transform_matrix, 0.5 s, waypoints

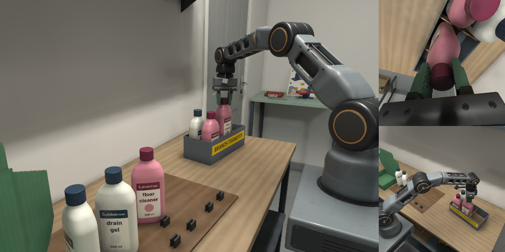R 536 -343 232, 0 1 -100, 85 52 1, 34. Base. Camera 132 711 456, 46 -84 -28, -88 -48 0
matrix: -0.521 0.853 0.004 0.536 0.853 0.521 0.006 -0.343 0.003 0.006 -1.000 0.232; gripper: 0.034
base: 0.000 0.000 0.000

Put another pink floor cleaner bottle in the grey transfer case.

matrix: -0.521 0.853 0.002 0.535 0.853 0.521 0.007 -0.343 0.005 0.005 -1.000 0.191; gripper: 0.023
